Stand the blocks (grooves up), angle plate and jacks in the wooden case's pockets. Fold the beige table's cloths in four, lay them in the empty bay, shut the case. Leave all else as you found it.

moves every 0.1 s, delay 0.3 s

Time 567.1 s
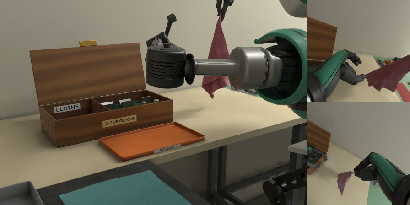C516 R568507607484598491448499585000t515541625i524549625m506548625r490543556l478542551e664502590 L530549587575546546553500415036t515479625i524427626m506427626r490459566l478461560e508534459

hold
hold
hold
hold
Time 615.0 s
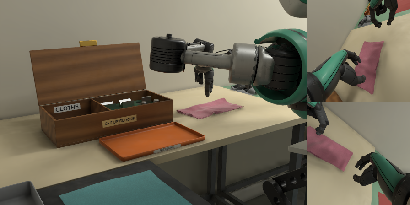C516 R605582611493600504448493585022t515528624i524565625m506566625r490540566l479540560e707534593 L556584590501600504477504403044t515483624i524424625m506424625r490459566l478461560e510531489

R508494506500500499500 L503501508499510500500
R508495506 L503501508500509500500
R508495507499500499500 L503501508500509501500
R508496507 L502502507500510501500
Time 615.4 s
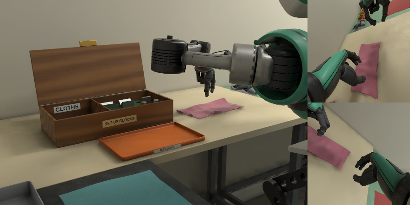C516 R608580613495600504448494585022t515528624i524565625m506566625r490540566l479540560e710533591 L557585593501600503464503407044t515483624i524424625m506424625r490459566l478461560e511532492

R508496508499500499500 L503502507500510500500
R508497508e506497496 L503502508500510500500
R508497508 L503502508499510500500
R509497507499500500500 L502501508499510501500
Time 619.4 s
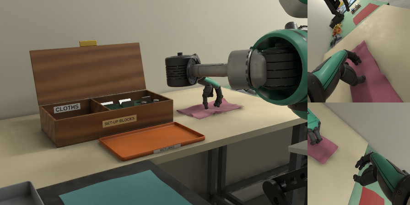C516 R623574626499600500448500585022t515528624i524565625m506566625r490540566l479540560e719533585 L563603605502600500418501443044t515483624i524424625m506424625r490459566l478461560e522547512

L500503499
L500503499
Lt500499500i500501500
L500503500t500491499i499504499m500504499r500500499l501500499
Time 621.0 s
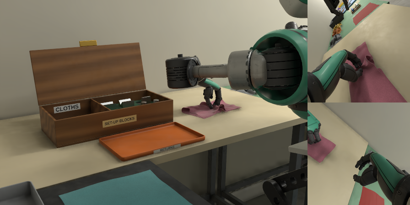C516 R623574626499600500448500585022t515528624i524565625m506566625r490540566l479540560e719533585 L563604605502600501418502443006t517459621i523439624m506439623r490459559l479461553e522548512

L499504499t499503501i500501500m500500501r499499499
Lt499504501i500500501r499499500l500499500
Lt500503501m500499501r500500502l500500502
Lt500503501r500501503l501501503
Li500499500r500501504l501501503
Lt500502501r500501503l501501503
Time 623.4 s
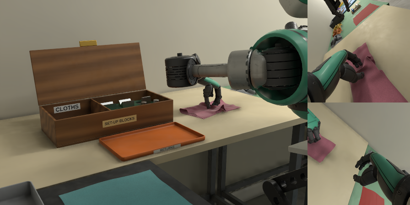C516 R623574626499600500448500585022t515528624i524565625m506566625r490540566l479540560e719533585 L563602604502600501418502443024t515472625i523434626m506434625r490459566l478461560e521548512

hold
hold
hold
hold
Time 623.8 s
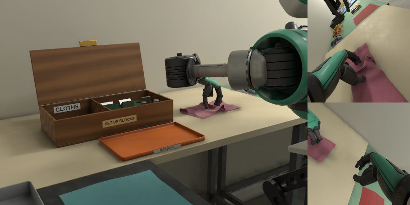C516 R623574626499600500448500585022t515528624i524565625m506566625r490540566l479540560e719533585 L563602605502600501418502443045t515483625i523423626m506423625r490459566l478461560e521548511

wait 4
L500501500
L500502500
L500503500
L500503500
L500504499
L500504499
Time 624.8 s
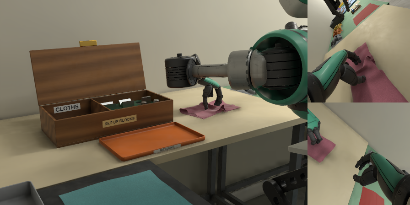C516 R623574626499600500448500585022t515528624i524565625m506566625r490540566l479540560e719533585 L563603605502600501418502443046t515484625i523423626m506423625r490459566l478461560e521548511

L500503500
L500504500
Lt500495500i500502500m500502500
Lt501487498i500506499m500505499r500500498l501499498
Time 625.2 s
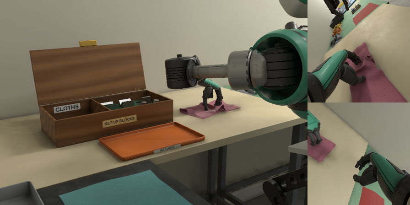C516 R623574626499600500448500585022t515528624i524565625m506566625r490540566l479540560e719533585 L563604604502600501418502443046t515483625i523423626m506423625r490459566l478461560e521548511

Lt501480496i500509499m500509498r500500497
Lt502480496i499509499m500509498l501499497
Lt502485496i499508498m500508498r500500497
Lt501493499i500507499m500505499r500500497l501500498
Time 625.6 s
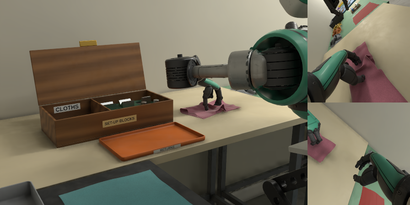C516 R623574626499600500448500585022t515528624i524565625m506566625r490540566l479540560e719533585 L563604604501600501418502443036t515478624i523427625m506426625r490459565l479461559e522548512

L499502499t500500501i500503500m500502500l500500498
L499502499t499505502m500500501r500500497l500500498
L499503499t499506502l500500498
Lt499505502i501500501m500500501r500499497l500499498
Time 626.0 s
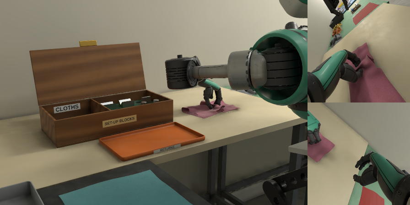C516 R623574626499600500448500585022t515528624i524565625m506566625r490540566l479540560e719533585 L563604605502600501418502443010t517460620i523435624m506435623r490459561l479460556e522549512

L499504500t499505502i501499501m500499501r500499499
Lr500499501l500499500
Lt499505502l500500501
L499504499t499507502i500497501m500498501r500500503l500500502
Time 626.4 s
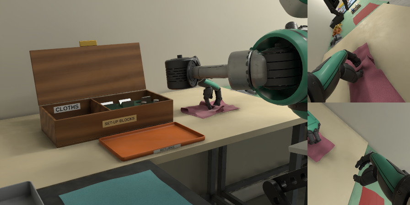C516 R623574626499600500448500585022t515528624i524565625m506566625r490540566l479540560e719533585 L563604605502600502418503443014t516464622i523436624m506435624r490459558l479460553e522549511

Lt499509502i500496501r500500504l501503503
Lt499510502m500498501l501502504
L499504499t499510501m500498500r499500503l500501504
Lt499511501i501497500m500498500
Lt500511501m500498500r500500502
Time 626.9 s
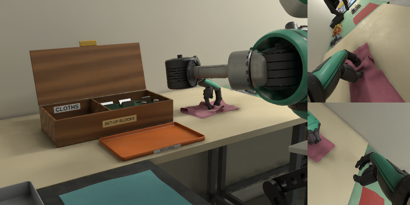C516 R623574626499600500448500585022t515528624i524565625m506566625r490540566l479540560e719533585 L563604605502600502418503443018t516467623i523434625m506433625r490459562l479461556e522549511

L499503500m500499500r500501501
Lt500503501r500501501
Lt501493499i499504499m500504499r500501500l501500499
L499504499t501485497i499508499m500507498r500500497l501500497
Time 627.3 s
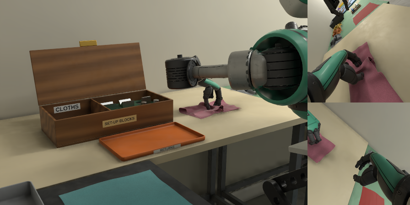C516 R623574626499600500448500585022t515528624i524565625m506566625r490540566l479540560e719533585 L563604605502600502418502443027t515473623i524431625m506431625r490459565l478461559e522549511

Lt502481495i499509498m500509497
Li499507499m500507498r500500497
Lt501492498i499506499m500505499r500500497l501499498
Lt500496499i499504499m500503499l501499498
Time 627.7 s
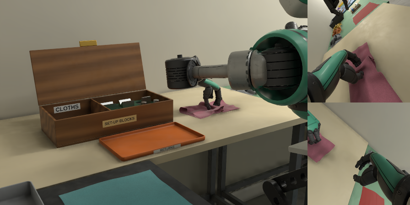C516 R623574626499600500448500585022t515528624i524565625m506566625r490540566l479540560e719533585 L563604605502600502418502443014t516465622i523436624m506436624r490460564l479461557e522549512

Lt500498500i500503500m500503500r500500497l501499498
Lt499501501i500501500m500502500r500499497l500500498
Lt499503502m500501501l500500498
Lt499503501r500499498l500499498
Lt499503501i501500501m500500501r500499499l500499500
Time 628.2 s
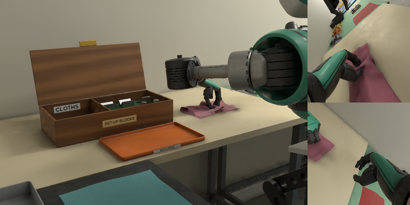C516 R623574626499600500448500585022t515528624i524565625m506566625r490540566l479540560e719533585 L563604605502600502418503443007t517460621i523439624m507439623r490460560l479460555e522549511

Lt499500500i500501500m500501500r500499501l500500501
Lt500493498i500504499m499504498
Lt501485495i499508498m499507497r500499500
Lr500499498l500499499
Ll500499498
Lt501489496i499505498m500506498
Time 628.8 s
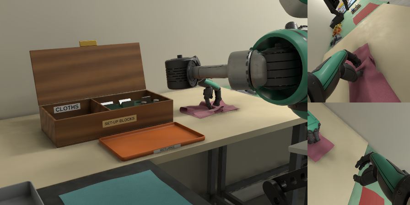C516 R623574626499600500448500585022t515528624i524565625m506566625r490540566l479540560e719533585 L563604605502600502418503443008t516463622i523440624m506440624r490458559l478460553e522549511

Li499506498r499500499
hold
Lm500507497r500500499
Lt501488495
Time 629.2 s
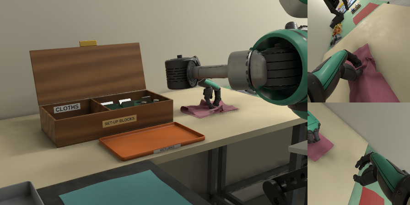C516 R623574626499600500448500585022t515528624i524565625m506566625r490540566l479540560e719533585 L563604605502600502418503443001t516459622i523443624m506442624r490457557l478459552e522549511

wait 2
L499501500l500499499
hold
L500499500
L500496500i499507498
L500493500
L500491500
L500490499
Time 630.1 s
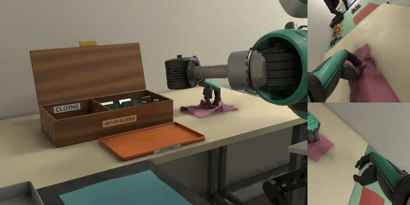C516 R623574626499600500448500585022t515528624i524565625m506566625r490540566l479540560e719533585 L563604605502600501418502443000t517458622i523443624m506443623r490457556l478458551e522549511

L500490500499500500500m499506498
L500490500
L501490500
L500491500t500487495
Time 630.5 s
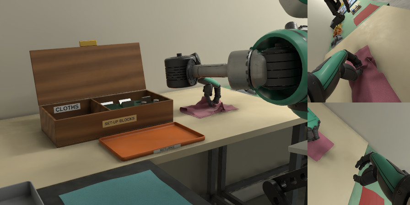C516 R623574626499600500448500585022t515528624i524565625m506566625r490540566l479540560e719533585 L562601604502600501418502443000t517459622i523443624m506444623r490457556l478458551e521548511

L500493500m500506497
L500496500
L500497500500501501500i499508497
hold
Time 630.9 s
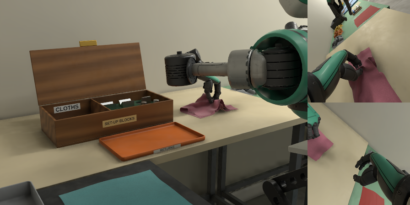C516 R623574626499600500448500585022t515528624i524565625m506566625r490540566l479540560e719533585 L563597605502600500418502443000t517459622i523443624m506444624r490457556l478458551e521546512

hold
hold
hold
L500499499
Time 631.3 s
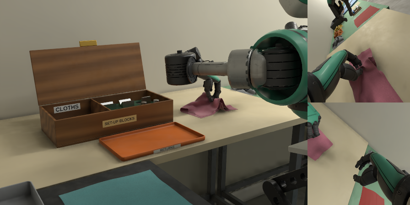C516 R623574626499600500448500585022t515528624i524565625m506566625r490540566l479540560e719533585 L562596605501600501417501444000t517459622i523443624m506444624r490457556l478458551e521545512

L501496499
L501492499
L500488499
L500484499
L501480499
L501478499e499488500
L501479499e499487499
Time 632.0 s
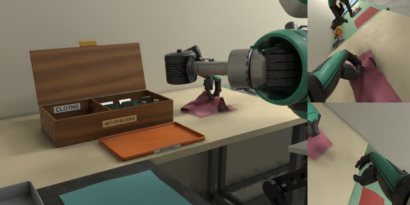C516 R623574626499600500448500585022t515528624i524565625m506566625r490540566l479540560e719533585 L563594604501600500417501444000t517459622i523443624m506444624r490457556l478458551e521545512

L501479499
L501479499499500500500
L501478499
L501479499
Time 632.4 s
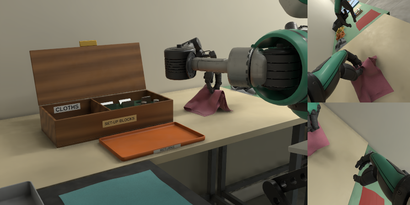C516 R623574626499600500448500585022t515528624i524565625m506566625r490540566l479540560e719533585 L563586604501600501417501444000t517459622i523443624m506444624r490457556l478458551e521540511

L501479499
L501479498
L501478498
L500479499
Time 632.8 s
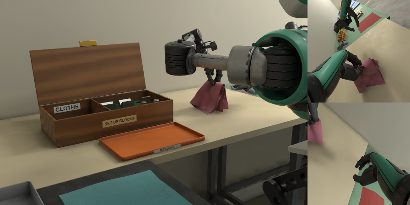C516 R623574626499600500448500585022t515528624i524565625m506566625r490540566l479540560e719533585 L563577604500600500417500444000t517459622i523443624m506444624r490457556l478458551e521537512

L500482499
L500486499
L501490499500500501500e501491500
L501494500
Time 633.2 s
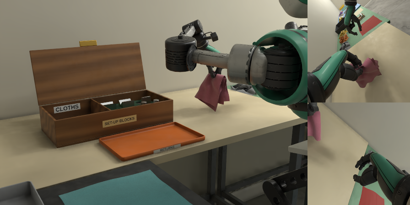C516 R623574626499600500448500585022t515528624i524565625m506566625r490540566l479540560e719533585 L563569603500600500417500443000t517459622i523443624m506444624r490457556l478458551e521534512

L501497500
L500499500
hold
hold
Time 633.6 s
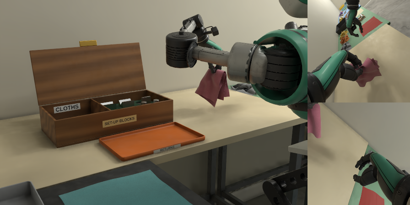C516 R623574626499600500448500585022t515528624i524565625m506566625r490540566l479540560e719533585 L563565603499600500418499443000t517459622i523443624m506444624r490457556l478458551e522531512

hold
hold
hold
hold
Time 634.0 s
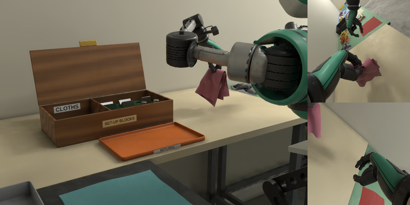C516 R623574626499600500448500585022t515528624i524565625m506566625r490540566l479540560e719533585 L563565603500600500418499443000t517459622i523443624m506444624r490457556l478458551e522531512

hold
hold
hold
hold
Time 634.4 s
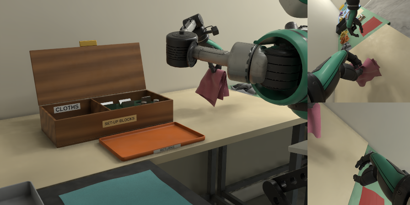C516 R623574626499600500448500585022t515528624i524565625m506566625r490540566l479540560e719533585 L563565603499600500418499443000t517459622i523443624m506444624r490457556l478458551e522531512

hold
L499499497500499500500
L497499494500497500500
L495498488500495500500
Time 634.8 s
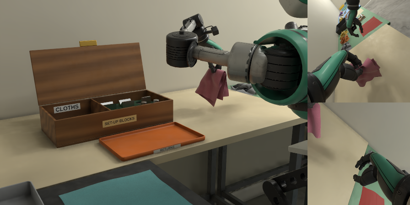C516 R623574626499600500448500585022t515528624i524565625m506566625r490540566l479540560e719533585 L563565603499600500418499443000t517459622i523443624m506444624r490457556l478458551e522531512

L493497483500493500500
L490496476500490500500
L487495471500487499500
L486495468500486499500
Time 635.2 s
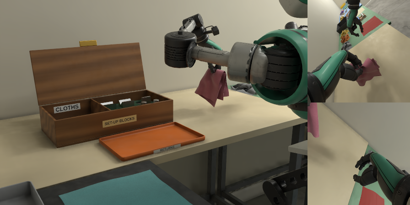C516 R623574626499600500448500585022t515528624i524565625m506566625r490540566l479540560e719533585 L562564601499600500420499441000t517459622i523443624m506444624r490457556l478458551e520531510

L486495468499486500500
L486496469499486500500e488495462
L486495469499486500500e490496462
L484496470500486500500e492496461
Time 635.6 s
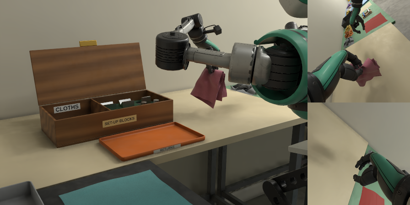C516 R623574626499600500448500585022t515528624i524565625m506566625r490540566l479540560e719533585 L558563590500600500430500428000t517459622i523443624m506444624r490457556l478458551e513530496

L483497471499487500500
L481497472499487500500
L479498473499486500500
L477498474500486500500
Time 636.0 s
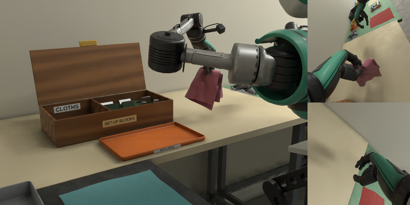C516 R623574626499600500448500585022t515528624i524565625m506566625r490540566l479540560e719533585 L552561578500600500446500416000t517459622i523443624m506444624r490457556l478458551e509529481

L477498474500486500500
L477498475499486500500
L477499475499486500500
L477499475499487500500
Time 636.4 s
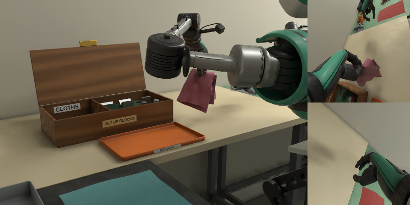C516 R623574626499600500448500585022t515528624i524565625m506566625r490540566l479540560e719533585 L544561567500600500463500407000t517459622i523443624m506444624r490457556l478458551e508530467

L477499474500487500500
L477498475500486500500
L476499475500486500500
L475499476499487500500
